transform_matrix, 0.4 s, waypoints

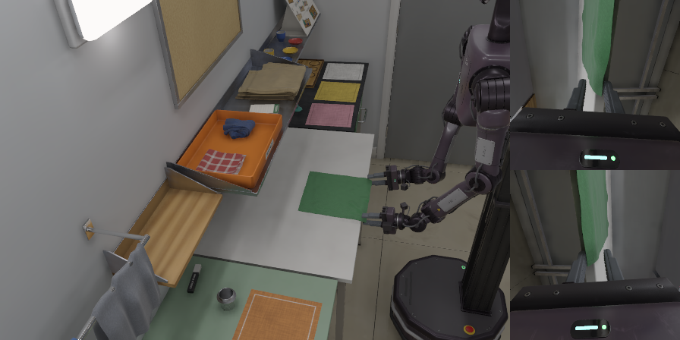R 418 -131 4, 98 10 -19, 19 0 98, 28. L 416 137 5, 98 -11 -19, -19 0 -98, 28. Base. Camera 362 1566 1324, 27 -76 -59, -96 -28 -8
right matrix: -0.097 0.188 0.977 0.418 0.995 -0.002 0.099 -0.131 0.020 0.982 -0.187 0.004; gripper: 0.028
left matrix: -0.104 -0.191 0.976 0.416 -0.994 0.002 -0.105 0.137 0.018 -0.982 -0.190 0.005; gripper: 0.028
base: 0.000 0.000 0.000

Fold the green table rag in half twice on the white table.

right matrix: -0.097 0.187 0.978 0.418 0.995 -0.002 0.099 -0.131 0.020 0.982 -0.185 0.005; gripper: 0.020
left matrix: -0.104 -0.189 0.977 0.416 -0.994 0.002 -0.105 0.136 0.018 -0.982 -0.188 0.005; gripper: 0.020
